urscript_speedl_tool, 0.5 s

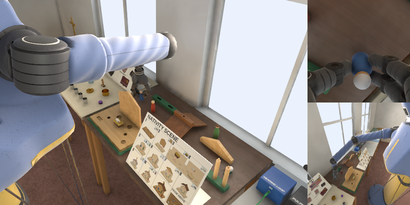R -88 985 1409, 4 99 10, -93 0 37, 23, tips 0 -21 176, 15 24 178, -15 25 178. Base. Camera 1048, 0 60 80, 100 1 0

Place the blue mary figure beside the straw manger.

speedl(in_tool([0.007, 0.009, -0.072, 0.00, 0.00, 0.00]), a=5)
rq_move(241)
set_thumb([0.000, 0.000, 0.000])
set_index([0.000, 0.000, 0.000])
set_middle([0.000, 0.000, 0.000])
set_base([0.000, 0.000, 0.000])
